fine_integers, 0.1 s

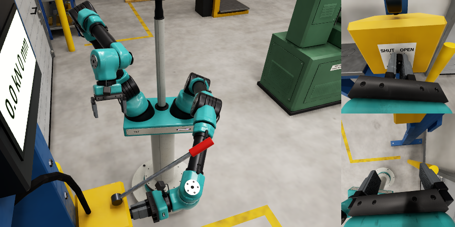R 526 -212 1254, 43 2 -90, 32 -94 13, 94. L 824 -128 1054, 24 -97 -1, -94 -23 -24, 12. Camera 1289 -44 1871, -76 6 -64, 8 100 0
52589,-21242,125377,29671,5288,6711,9400,82359,-12834,105389,12912,-12930,15492,1166

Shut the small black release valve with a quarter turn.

52583,-21252,125381,29671,5286,6712,9400,82365,-12830,105390,14506,-9441,12458,836
